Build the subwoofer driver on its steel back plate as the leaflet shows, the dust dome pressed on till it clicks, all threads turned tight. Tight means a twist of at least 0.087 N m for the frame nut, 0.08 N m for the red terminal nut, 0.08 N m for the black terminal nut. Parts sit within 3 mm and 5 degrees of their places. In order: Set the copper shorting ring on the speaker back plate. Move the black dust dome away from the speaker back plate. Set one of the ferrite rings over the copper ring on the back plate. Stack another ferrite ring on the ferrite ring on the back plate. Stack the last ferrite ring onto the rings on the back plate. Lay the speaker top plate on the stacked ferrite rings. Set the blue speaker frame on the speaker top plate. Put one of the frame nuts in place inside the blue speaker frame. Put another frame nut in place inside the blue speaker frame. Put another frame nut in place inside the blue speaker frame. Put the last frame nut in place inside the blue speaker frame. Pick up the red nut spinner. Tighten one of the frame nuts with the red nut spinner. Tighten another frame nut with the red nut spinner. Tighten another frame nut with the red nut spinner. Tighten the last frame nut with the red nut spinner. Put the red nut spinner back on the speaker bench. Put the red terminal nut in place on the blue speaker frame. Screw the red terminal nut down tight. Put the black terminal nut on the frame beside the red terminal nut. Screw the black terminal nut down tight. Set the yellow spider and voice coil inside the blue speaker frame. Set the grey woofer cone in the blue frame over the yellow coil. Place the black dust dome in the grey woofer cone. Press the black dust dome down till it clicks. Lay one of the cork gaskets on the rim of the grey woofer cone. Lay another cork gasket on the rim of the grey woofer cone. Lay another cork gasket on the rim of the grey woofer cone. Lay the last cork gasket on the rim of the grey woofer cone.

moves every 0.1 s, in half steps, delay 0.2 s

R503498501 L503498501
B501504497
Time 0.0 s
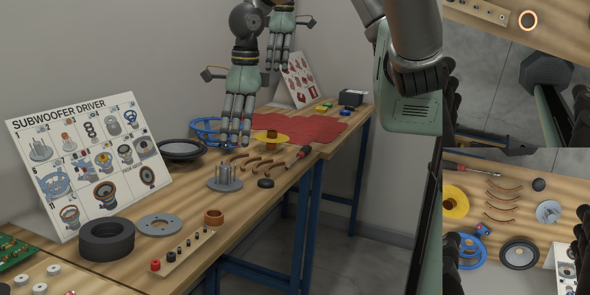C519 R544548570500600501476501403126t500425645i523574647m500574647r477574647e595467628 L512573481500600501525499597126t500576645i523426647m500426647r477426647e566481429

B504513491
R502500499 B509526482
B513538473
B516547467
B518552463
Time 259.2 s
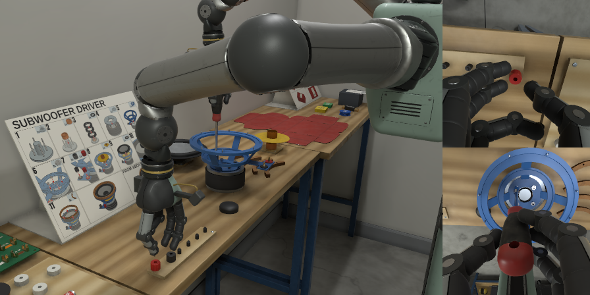C519 R499571543509600498517500599026t500477645i523511648m500521646r477510648e567473564 L472620434500600500453500412018t500518645i523485647m500483646r477520608e516520383

R506496500501390502500
R506496500500418500500
R504496501500462500500
hold
hold
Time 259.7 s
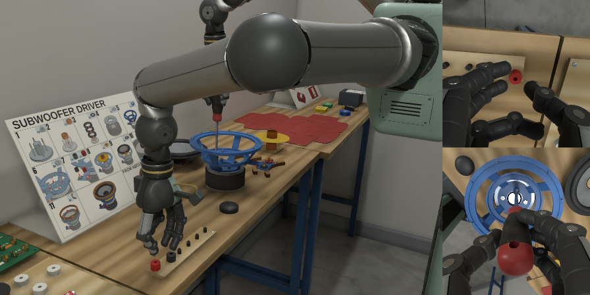C519 R499571542507600506433500575026t500477645i523511648m500521646r477510648e568469557 L472620434500600500453500412018t500518645i523485647m500483646r477520608e516520383

hold
hold
hold
hold
R504502501
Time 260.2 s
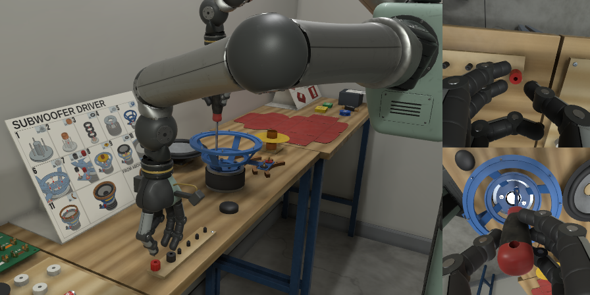C519 R499571543507600506433500574026t500477645i523511648m500521646r477510648e569468557 L472620434500600500453500412018t500518645i523485647m500483646r477520608e516520383

R505506503499508503500
R503508503499546503500
R501508502498588501500
R501506502499606498500
R501504504499608498500
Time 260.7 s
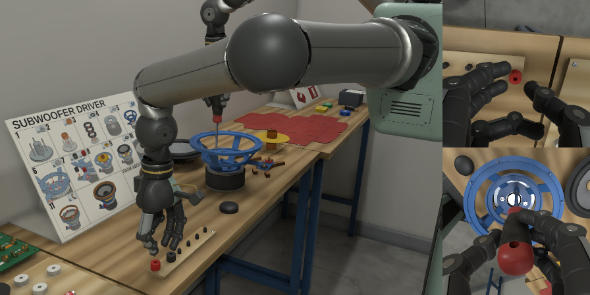C519 R499572543507600504453500588026t500477645i523511648m500521646r477510648e567471562 L472620434500600500453500412018t500518645i523485647m500483646r477520608e516520383

R503504503500608500500
R503504503499610498500
R504504505499612498500
R504506505499610498500
R506506504501610497500
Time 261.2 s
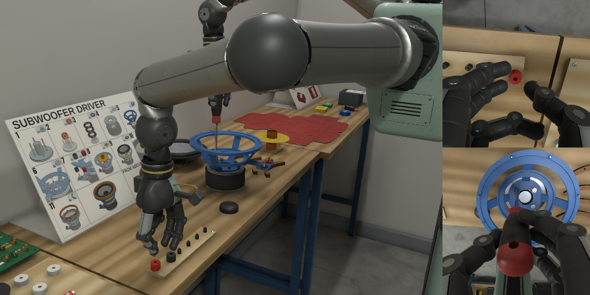C519 R498572543507600495552500586026t500477645i523511648m500521645r477510648e565479573 L472620434500600500453500412018t500518645i523485647m500483646r477520608e516520383

R506506504502610499500
R505506503502610499500
R506506504499610498500e503520528
R508506504499610498500
R509506501500610500500e504504513
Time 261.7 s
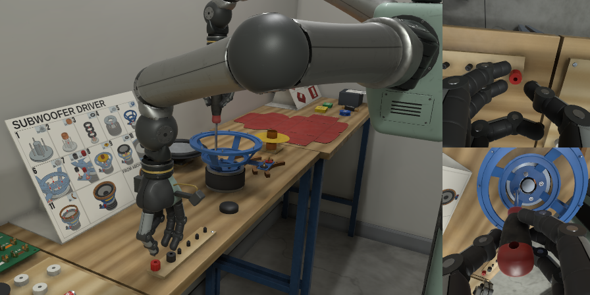C519 R498572544500600491600500498026t500477645i523511648m500521645r477510648e565486585 L472620434500600500453500412018t500518645i523485647m500483646r477520608e516520383

R507506502500608500500e504498505
R506506500499610498500e501496497
R506506500499612498500e499492490
R506506500502610499500e496494487
R506506500502610499500e494494481
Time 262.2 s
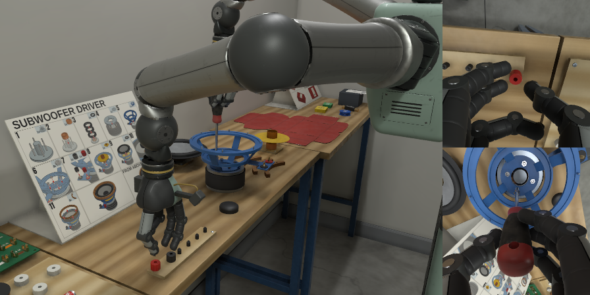C519 R499572544493600495548499412026t500477645i523511648m500521645r477510648e567485587 L472620434500600500453500412018t500518645i523485647m500483646r477520608e516520383

R508506497500610500500e494488475
R508506497500608500500e492488469
R506506498499610498500e487496468
R506506498499610498500e485498467
R503506497500610500500e486496465
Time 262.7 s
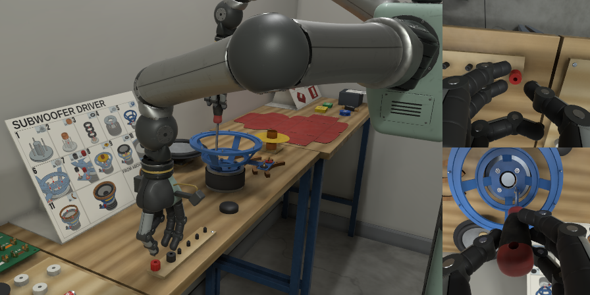C519 R499572544492600504449499414026t500477645i523511648m500521645r477510648e566482581 L472620434500600500453500412018t500518645i523485647m500483646r477520608e516521383

R503506497500608500500e486498465
R504504499500612500500e485502467
R502504499500612500500e480512473
R502504499499600498500e483510476
R504498499499562498500
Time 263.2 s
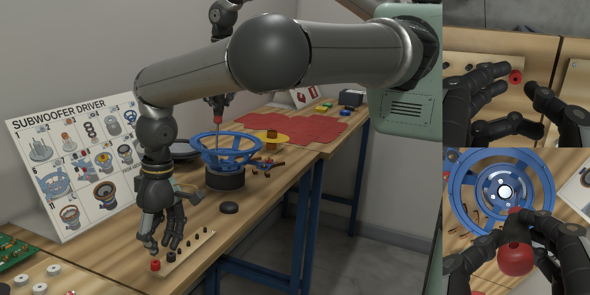C519 R500572543499600508400499503026t500477645i523511648m500521645r477510648e563481573 L472620434500600500453500412018t500518645i523485647m500483646r477520608e516520383

R504490501500514500500
R505490503501456502500
R507492502501412502500
R507496502500392500500
R505498503500390500500
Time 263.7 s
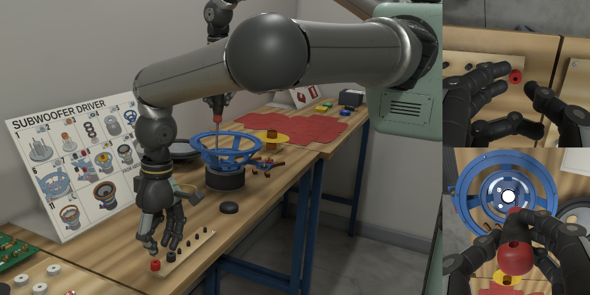C519 R499571543501600508401500516026t500477645i523511648m500521645r477510648e565479573 L472620434500600500453500412018t500518645i523485647m500483646r477520608e516520383

R501498504501390502500e520476502
R502498506501390502500
R502496506500392500500e519478500
R501496504498390501500
R501498504498390501500e513482496
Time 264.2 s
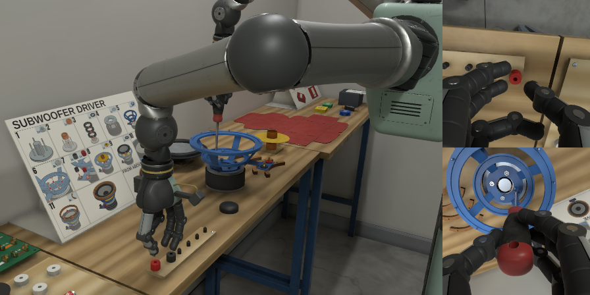C519 R499571544493600505436500423026t500477645i523511648m500521645r477510648e570472574 L472620434500600500453500412018t500518645i523485647m500483646r477520608e516520383

R501498504500390500500
R501496502501390502500e503498501
R500498500501390502500e494512513
R501498502500390500500e491514510
R501498502500390500500e489512499
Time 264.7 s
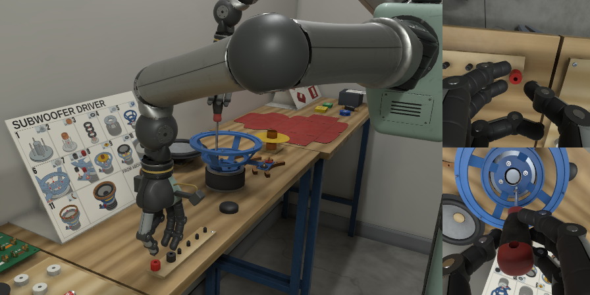C519 R499571544492600496535499406026t500477645i523511648m500521645r477510648e573469575 L472620434500600500453500412018t500518645i523485647m500483646r477520608e516520383

R500498500500390500500e489510493
R501498497501390502500e485510488
R501498497501390502500e484508484
R502498499500392500500e483510480
R503498497500392500500e485508473
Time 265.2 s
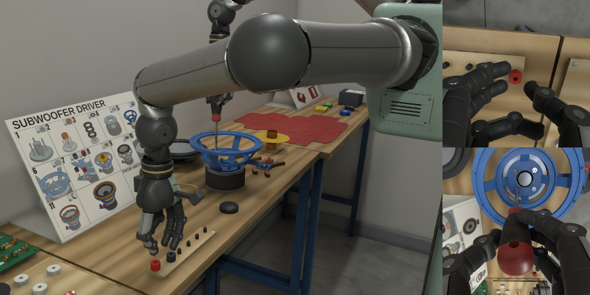C519 R498571544499600491599500484026t500477645i523511648m500521645r477510648e571471574 L472620434500600500453500412018t500518645i523485647m500483646r477520608e516520383

R503498497500392500500e486506471
R503496497501390502500e485506469
R505498496499388503500e486506471
R506498498500390500500e485510475
R506498500500390500500e486510477
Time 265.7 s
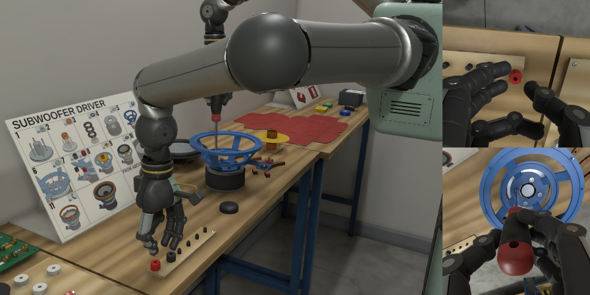C519 R498571543507600495564500577026t500477645i523511648m500521645r477510648e568472567 L472620434500600500453500412018t500518645i523485647m500483646r477520608e516520383

R506498498500388500500e490506478
R506498500501388502500e497498478
R506496500501390502500
R506498500500398500500
R504496501500438500500
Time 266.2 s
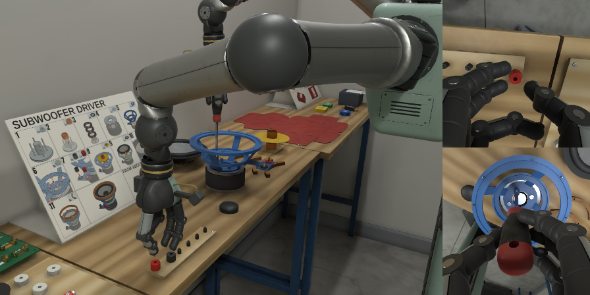C519 R499571543508600503465500594026t500477645i523511648m500521645r477510648e567471561 L472621434500600500453500412018t500518645i523485647m500483646r477520608e516520383

R504498501500476500500
hold
R503498503
hold
hold
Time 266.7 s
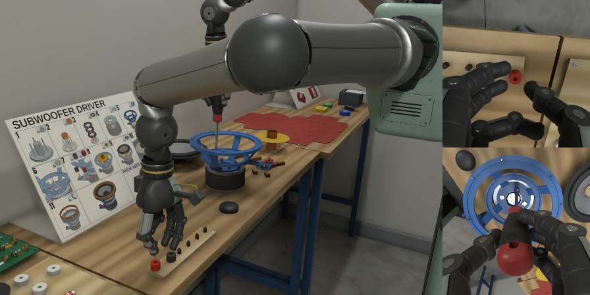C519 R499571543506600506432500573026t500477645i523511648m500521645r477510648e568469559 L472620434500600500453500412018t500518645i523485647m500483646r477520608e516520383

R504500501
R504504501498508501500
R503508501498548501500
R501508502500588500500
R499504503500606500500
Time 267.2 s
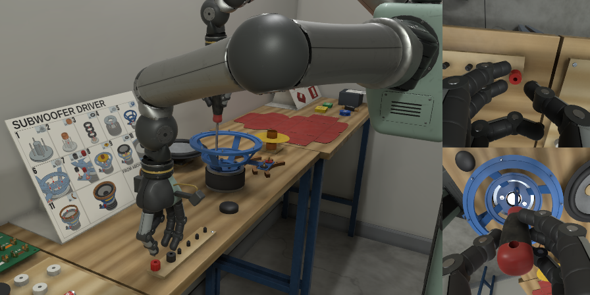C519 R499572543507600505438500578026t500477645i523511648m500521645r477510648e567471561 L472620434500600500453500412018t500518645i523485647m500483646r477520608e516520383

R501504502500612500500
R503504501500610500500
R503504503500610500500
R504504505499612498500
R504504505499610498500
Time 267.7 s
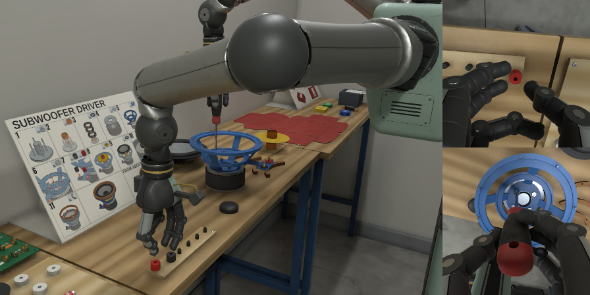C519 R498573543507600497533500594026t500477645i523511648m500521645r477510648e565479572 L472620434500600500453500412018t500518645i523485647m500483646r477520608e516520383

R504506505501608497500
R506506504501610497500
R505506503500608500500
R506506504500608500500e503518527
R506506504501606497500
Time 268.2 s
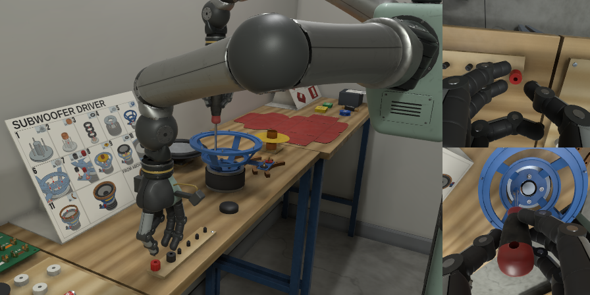C519 R498572544502600492598500519026t500477645i523511648m500521645r477510648e565487583 L472620434500600500453500412018t500518645i523485647m500483646r477520608e516520383

R507506502501604497500e503504509
R507506502500604500500e503502508
R507506502500606500500e503496501
R508506499499606498500e500494494
R508506499500610500500e497490486
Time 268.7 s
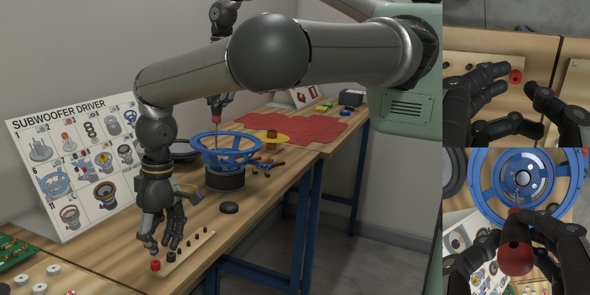C519 R498572544494600494569500427026t500477645i523511648m500521645r477510648e567487587 L472620434500600500453500412018t500518645i523485647m500483646r477520608e516520383

R506506500502608499500e497486480
R506504500499612498500e493486473
R506504498499610498500e492488471
R505506496500610500500e490492470
R505504496500610500500e488496470
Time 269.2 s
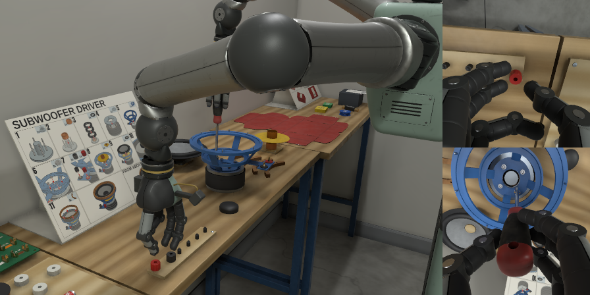C519 R499572544492600501471499404026t500477645i523511648m500521645r477510648e566483582 L472620434500600500453500412018t500518645i523485647m500483646r477520608e516520383

R506504498500612500500e487496467
R506504498502612499500e487498467
R503504497500610500500e485504469
R501504497500610500500
R504504499499606498500
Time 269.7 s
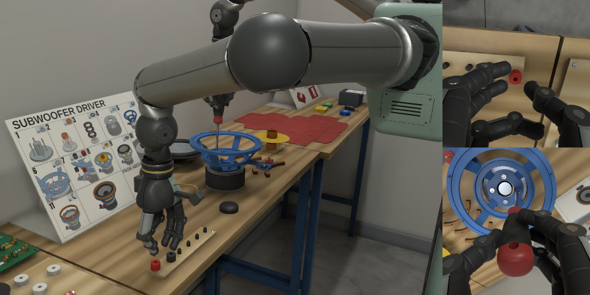C519 R500573544498600507402500478026t500477645i523511648m500521645r477510648e564481575 L472620434500600500453500412018t500518645i523485647m500483646r477520608e516520383

R504500499499578498500
R504492501
R504490501501474502500
R505492503501422502500
R505494503501396502500
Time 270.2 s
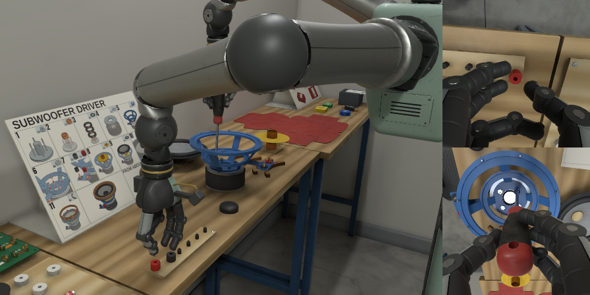C519 R499572543503600507408501539026t500477645i523511648m500521645r477510648e562484574 L472621434500600500453500412018t500518645i523485647m500483646r477520608e516520383

R505496503500390500500e517472501
R504498505500390500500
R501498504498390501500
R501498504498390501500e518478502
R501498504501390502500
